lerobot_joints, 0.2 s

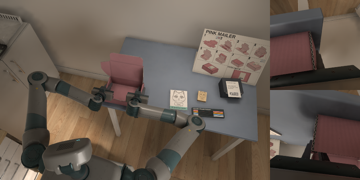R joints 71 32 -82 128 -161 97 -95, 658 -101 37, 83 1 -56, -2 100 -1, 24. L joints 89 32 -106 130 -158 92 -76, 650 116 29, 84 1 -54, 0 100 2, 9. Torso joints 508. Base. Camera -22 -260 1207, 49 15 -86, 24 -97 -3
{"right_j1.pos": 71.2, "right_j2.pos": 32.0, "right_j3.pos": -82.1, "right_j4.pos": 127.9, "right_j5.pos": -161.0, "right_j6.pos": 97.1, "right_j7.pos": -95.4, "right_grip.pos": 19, "left_j1.pos": 88.7, "left_j2.pos": 32.3, "left_j3.pos": -105.7, "left_j4.pos": 129.8, "left_j5.pos": -158.0, "left_j6.pos": 91.7, "left_j7.pos": -76.4, "left_grip.pos": 7, "t1.pos": 507.6, "forward.pos": 0.0, "left.pos": 0.0, "turn_left.pos": 0.0}

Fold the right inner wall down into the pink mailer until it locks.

{"right_j1.pos": 71.2, "right_j2.pos": 32.3, "right_j3.pos": -82.9, "right_j4.pos": 127.9, "right_j5.pos": -161.4, "right_j6.pos": 97.8, "right_j7.pos": -95.9, "right_grip.pos": 11, "left_j1.pos": 88.0, "left_j2.pos": 31.2, "left_j3.pos": -107.4, "left_j4.pos": 130.0, "left_j5.pos": -161.7, "left_j6.pos": 94.2, "left_j7.pos": -75.9, "left_grip.pos": 0, "t1.pos": 506.8, "forward.pos": -0.2, "left.pos": 0.0, "turn_left.pos": 0.0}
